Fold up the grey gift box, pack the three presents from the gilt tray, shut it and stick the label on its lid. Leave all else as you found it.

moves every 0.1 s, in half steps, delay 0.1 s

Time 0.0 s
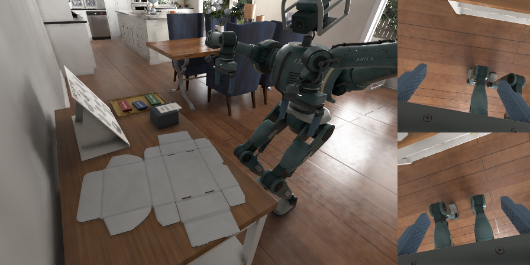C534 R536593488500600501456499590110e527550560 L586590395501600500456500590110e660528387

hold
B501501500
B503505499
B507509497
B510514495
B513519494
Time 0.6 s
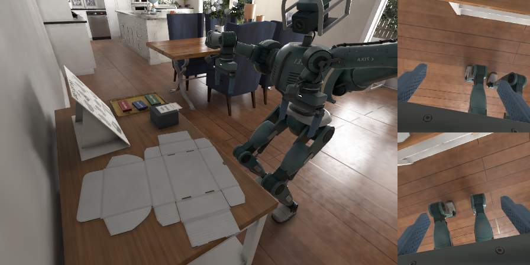C534 R536593486500600501456499590110e527550559 L585590393501600500456500590110e659528385

B516524493
B519527492
B522530491
B524533490
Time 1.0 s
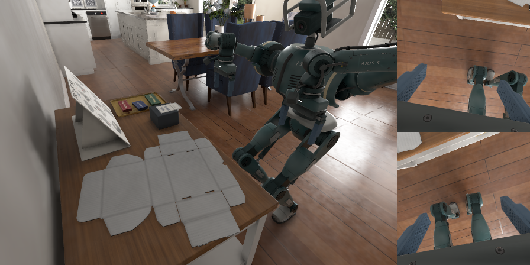C534 R534593477500600501458499591110e526550550 L581590383501600500458500591110e655528374

B525535489
B526537488
B527538488
B528539488
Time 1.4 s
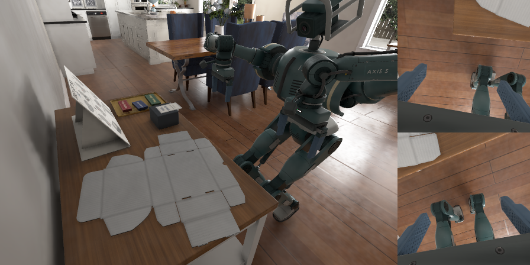C534 R529593463500600501461499592110e524550536 L574590367501600500461500592110e648528356

B528539488
B528538488
B526537489
B525535490
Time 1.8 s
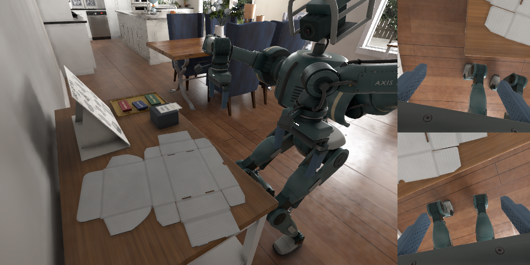C534 R524593447500600501464499593110e522550520 L566590350501600500464500593110e639528336

B523532490
B521529491
B519526492
B516523493
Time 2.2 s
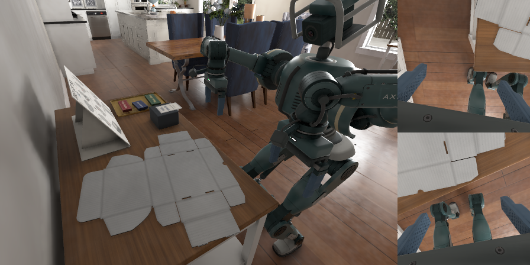C534 R520593434500600501467499594110e519550507 L558590335501600500467500594110e631528319

B513519494
B509514496
B506509497
hold
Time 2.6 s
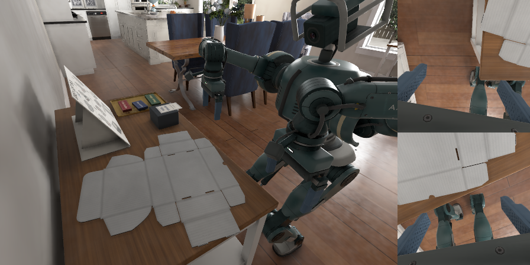C534 R517593426500600501469499595110e517550499 L553590327501600500469500595110e626528310

hold
hold
hold
R502502498500502498500
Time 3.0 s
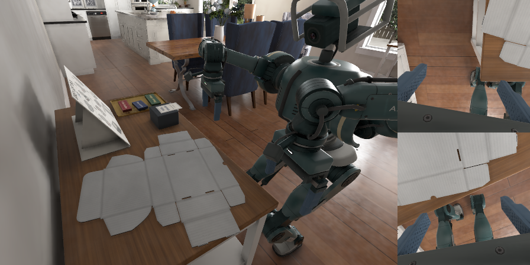C534 R517593425500600501469499595110e517550498 L553590326501600500469500595110e625528309

R506502492497504495500
R511504487492508492500
R518504481489512486500e499506506
R523506476485518481500e500506508
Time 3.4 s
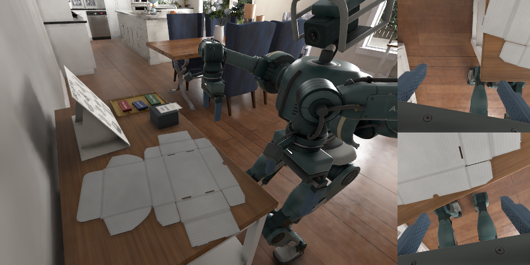C534 R518594424503600498472503596110e517551498 L553590326501600500469500595110e625528309

R528504469482522475500e499508506
R532502462481528470500e499510506
R535496457478532466500e499512506
R536488453477538460500e498518511
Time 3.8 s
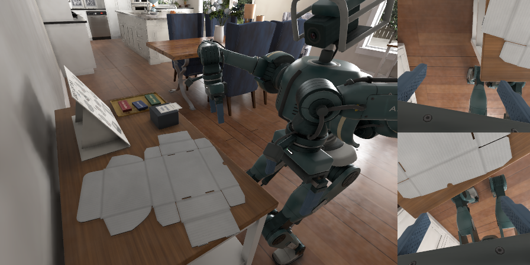C534 R523594417518597485489518598110e517552499 L553590326501600500469500595110e625528309

R536480449477542452500e499520513
R532472443477548446500e499520513
R525464439478554439500e499524515
R514452437479558433500e500524516
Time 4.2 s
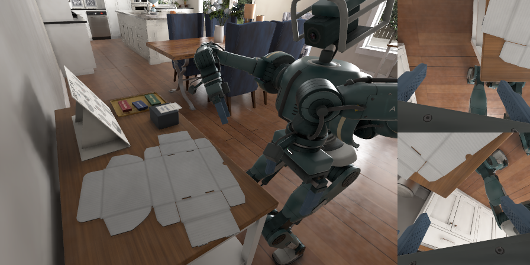C534 R531591407540583461527531591110e517556502 L553590326501600500469500595110e625528309

R500442436481562424500e502522516
R482434438483566416500e502524516
R460432441485566409500e502526516
R446430443487564407500e500524508
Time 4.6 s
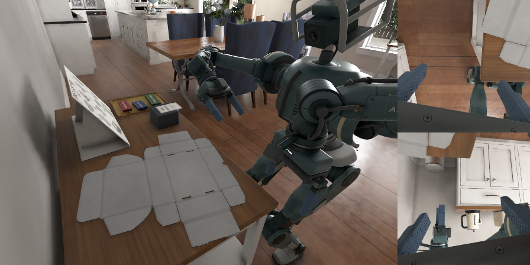C534 R532580393551550430575513564110e517560505 L553590326501600500469500595110e625528309

R443440437487560409500e497522497
R449450428488554412500e493518479
R452466423493548413500e490516463
R450482423495546413500e488518458
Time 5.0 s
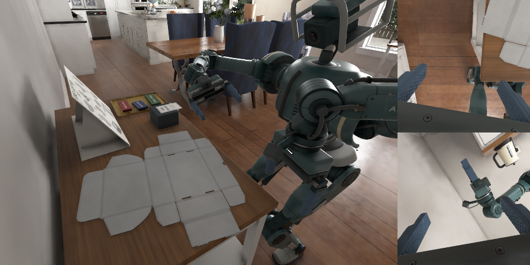C534 R520567380536513408587460528110e516564504 L553590326501600500469500595110e626529309

R445498429498548412500
R440520436502548411500
R440544442506550410500
R442566454510552409500
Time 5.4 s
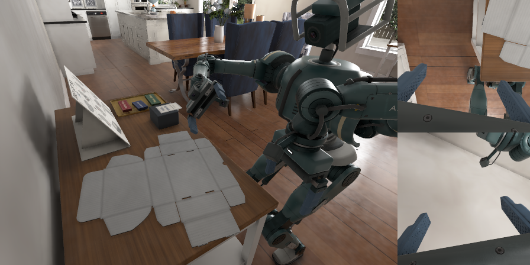C534 R509566365505499400551414504110e514567494 L553590326501600500469500595110e625528309

R451588466515554412500
R462604476518554416500
R478606485525552429500e499510443
R495582487537546457500e503478434 Le500504500
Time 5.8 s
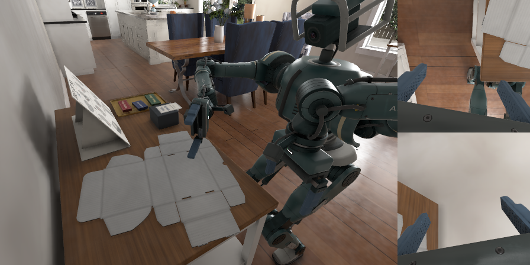C534 R498582358471516406488402487110e513570484 L553590326501600500469500595110e625528309

R501542496542536476500e507446439
R494512512535534472500
R482504531520538452500
R479508544509548439500e505468495
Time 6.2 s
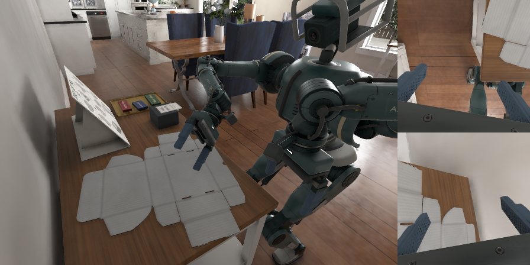C534 R496594357454548425456415473110e514562472 L553590326501600500469500595110e625528309

R475520561504564427500e503478503
R474534576503576423500e501488504
R477540581502580430500e499498513
R483540578503578440500e498502511
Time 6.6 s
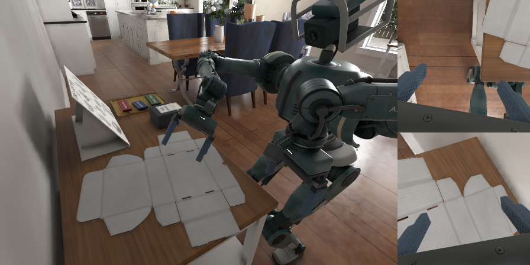C534 R491597369457573447414449499110e515558473 L553590326501600500469500595110e625528309

R492536574504576448500e498504511
R500530570507572451500e500498508
R505524567509568457500
R508516562510562461500
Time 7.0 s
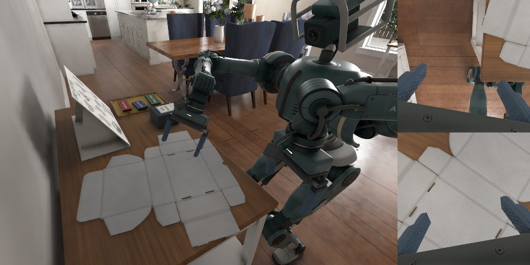C534 R489605385468590471413485548110e514558475 L553590326501600500469500595110e625528309

R512514555508556465500
R515510548510552471500
R516506544511546475500
R515502538511540477500
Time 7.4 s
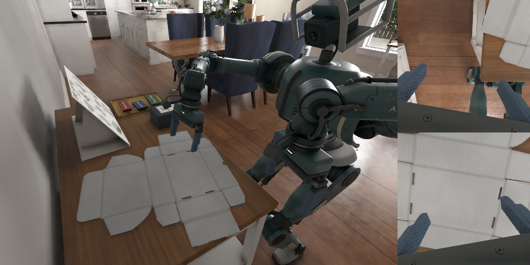C534 R491608396483598487439500579110e514559477 L553590326501600500469500595110e625528309

R513502532510534479500
R512500526509528484500
R509500521508522488500
R507500515506516492500
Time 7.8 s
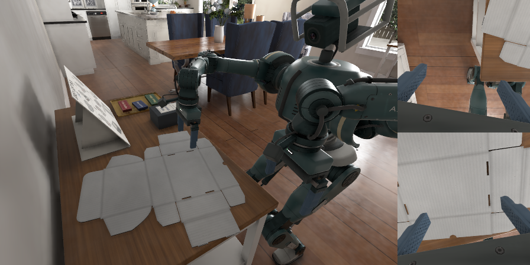C534 R494608403496600497461501592110e514559477 L553590326501600500469500595110e625528309

R507500511503510495500
R503498505502504498500
hold
hold
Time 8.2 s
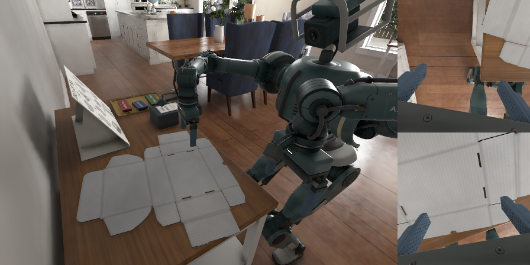C534 R495608406500600500469500595110e514560478 L553590326501600500469500595110e625528309

R500500500500500500500
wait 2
L502500498
L505500493
L509500486502498502500
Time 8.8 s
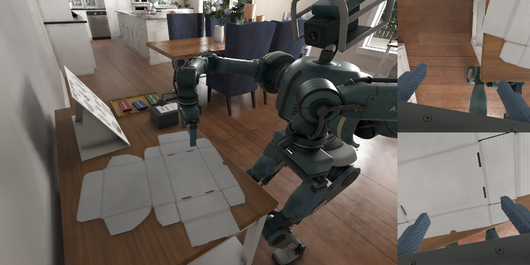C534 R495608406500600500469500595110e514559478 L553590326501600500469500595110e626528308

L514502480503496503500e525510494
L519502475503496503500e532510495
L520504473503496503500e536514494
L524506470505496505500e539524491
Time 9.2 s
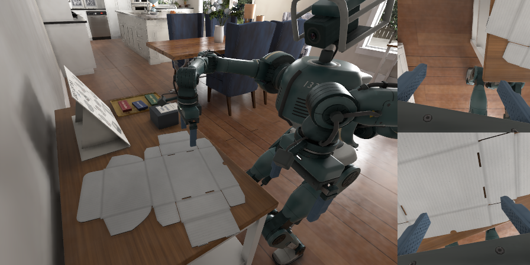C534 R495608406500600500469500595110e514559478 L556590322499600502467498594110e630530307

L526510471508496506500e542532488
L529516473508498506500e544536488
L527522475510498506500e542542488
R500502500 L527526482512500506500e540550487
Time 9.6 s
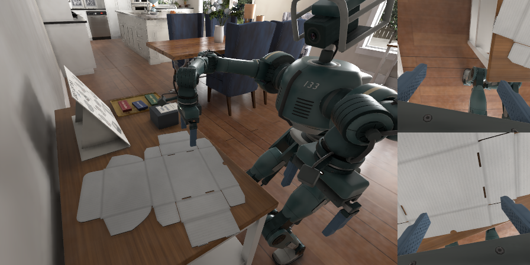C534 R495608406500600500469500595110e514559478 L561592316494600507465492593110e639537305

L522530489514504507500e536560486
L516536496514508509500e532564487
L510542508514510509500
L502544518516514509500e513574487
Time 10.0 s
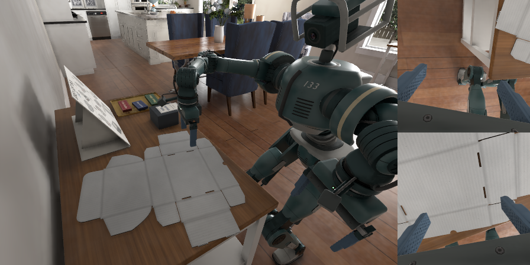C534 R495608406500600500469500595110e514560478 L566599314489598517468481593110e647549302

L493544530517520511500e497580486
L483542541517524511500e487580487
L474540555515530511500e472580486
L468536565513534511500e460576489
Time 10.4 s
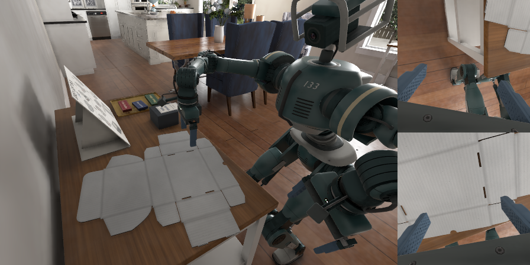C534 R495608406500600500469500595110e514560478 L564608320485594530483467593110e647565299

L462528574511538514500e445564492
L457522582507542515500e435558494
L456514588505546513500e425548497
L459508591501548514500e418534500
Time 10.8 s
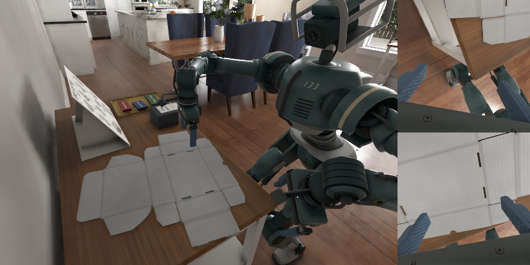C534 R495608406500600500469500595110e514560478 L557614334486590542511460591110e636579298

L464502592497548515500e415520503
L467500590493550514500e411510506
L472496584489550513500e406498511
L477494579485548514500e409482515
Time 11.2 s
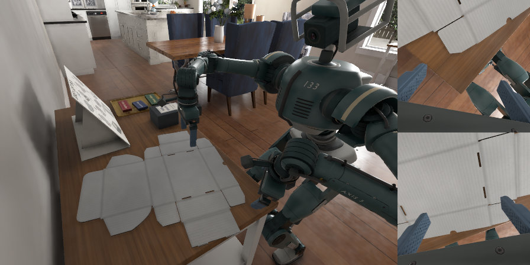C534 R495608406500600500469500595110e514560478 L549615354493590544546464581110e618585298

L484494573482548512500e417474515
L488494564480546511500e420466518
L492496555480542511500e427464523
L494498545477540509500e435458523
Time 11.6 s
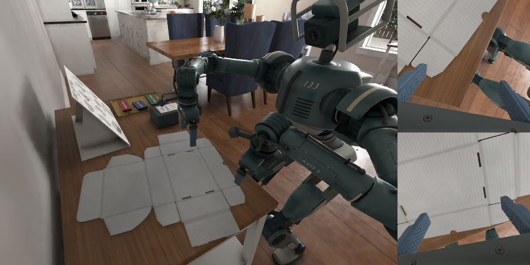C534 R495608406500600500469500595110e514560478 L545614369499594534574478563110e600580302

L496498536477536509500e442452525
L496498528477532509500e450454524
Re500500500 L499498521477530507500e458456524
L499498515479526505500e464458523
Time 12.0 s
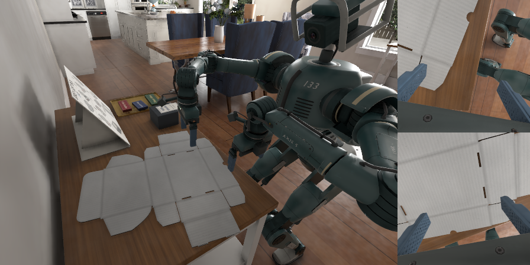C534 R495608406500600500469500595110e514559478 L544614377500598518590492544110e588571307

L498498511481520504500e470464521
L497500507484516504500e477470517
L499500504486514503500
L500500502490510502500e490476510
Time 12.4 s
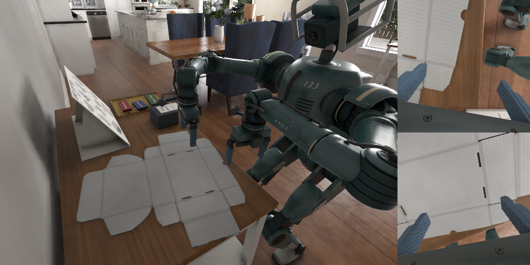C534 R495608406500600500469500595110e514559478 L544613379498600504596501529110e581563311

L500500500494506501500
hold
hold
hold
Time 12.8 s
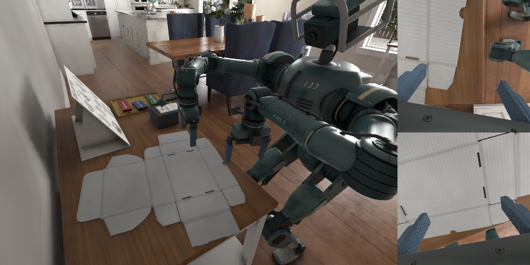C534 R495608406500600500469500595110e514559478 L544613379497600499597503524110e580560313

R493530487 L500500502500500500460
R486562473 L500500500500500500460
R483582469e500534463 L500500500500500500460
R484580473 L498506502500500500460
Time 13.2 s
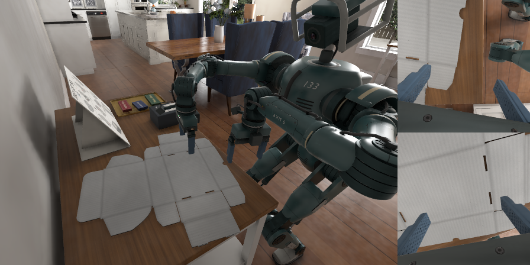C534 R494616402500600500469500595110e514563475 L544613379497600499597503524094e580560313

R488580482 L501536520500500502460
R494580491 L500572535500500502460
R497560497 L502594534500500500460
R500534500 L499592525500500500460
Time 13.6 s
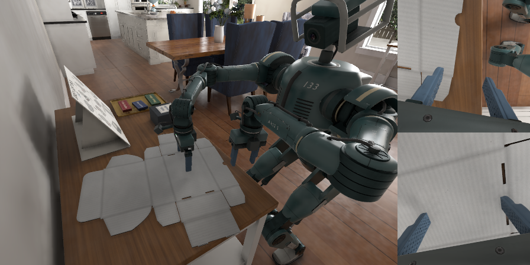C534 R492633399500600500469500595110e514571470 L544623384496600499597504524058e576564315

R500520500 L499566513500500500460
R500520500500502500500 L498536502500500500460
R500520500 L498520500500500502465
R500524500 L498518498e500500500
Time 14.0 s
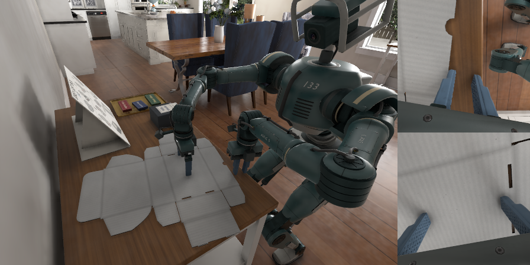C534 R492636399500600500469500595110e514574470 L544635386496600499597504524022e573571317

R500526500 L498520498e498500502
L496518499e498506502
hold
hold
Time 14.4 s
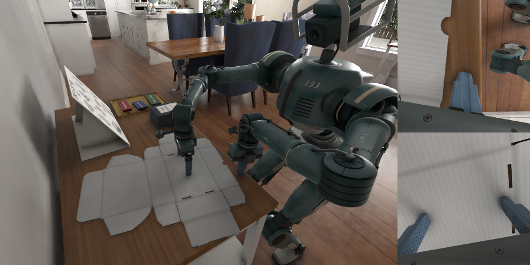C534 R492637399499600500469500595110e514574470 L545637387496600499597504524000e573571317

hold
R500530500 L480508494
R500532500 L471504490
L467502489
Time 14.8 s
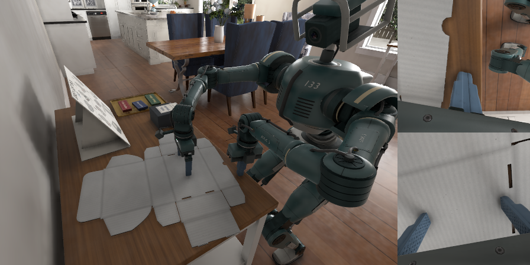C534 R492637399499600500469500595110e514574470 L543637386497600499597503524000e573572318

L473502490
L482502494
L491502496500500500500
hold
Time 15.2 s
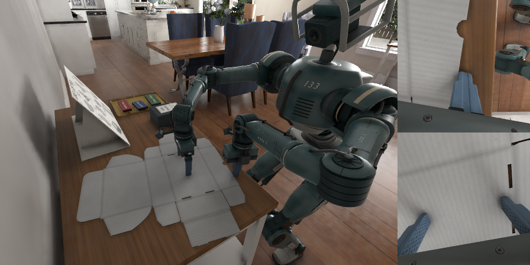C534 R492637399499600500469500595110e514574470 L540637385496600499597504524000e573572318

hold
L491498496485500499500
L489492496473498498500
L489490498466498502500
L489488498465498508500
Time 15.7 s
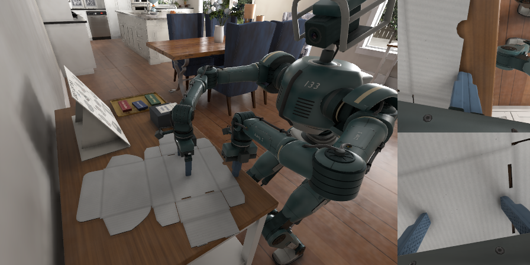C534 R492636399500600500470500595110e514574470 L540636385498599490597504524000e569570322

L487490497467496518500
L487490497471496525500
L487490497481494533500
L485490499486492538500
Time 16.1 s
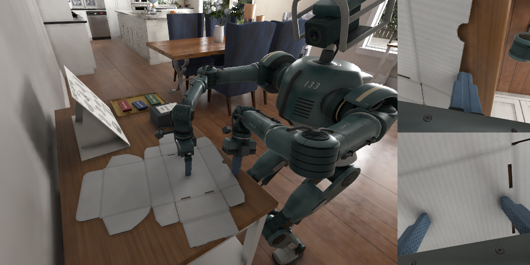C534 R491637399499600500470500595110e514574469 L539635384489594467595519524000e562566331

L485492499489490540500
L484494500489492540500e485484524
L484492500489496540500e483474535
L481490498490500539500e485466534
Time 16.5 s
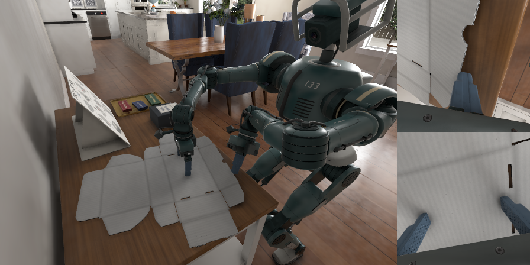C534 R491637399499600500470500595110e514574470 L538634384469585457585545526000e559565336

L478484495501506531500e501468506
L472476492511512522500e519470475
L466472487518514516500
L462472486521516512500
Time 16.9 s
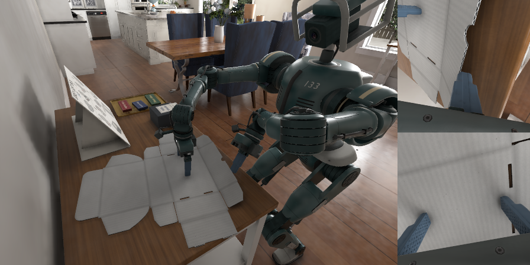C534 R491636399499600500471500596110e514574469 L536631383451576458575561524000e559558337

L462474484521518510500e553496426
L459476483520518508500e557504427
L457482483520518508500e557506436
L454486486520516508500e553504445
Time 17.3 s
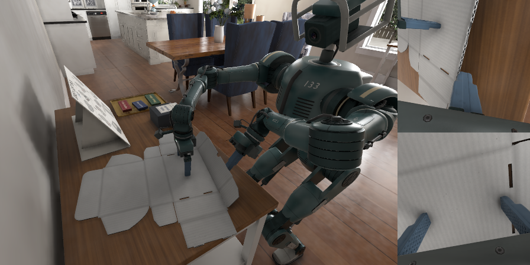C534 R491637399499600499471500596110e514574469 L530626381442578477574563524000e569557323

L454494488520516508500e547508456
L453500490518516508500
L453506492516514507500
L455512492513512505500
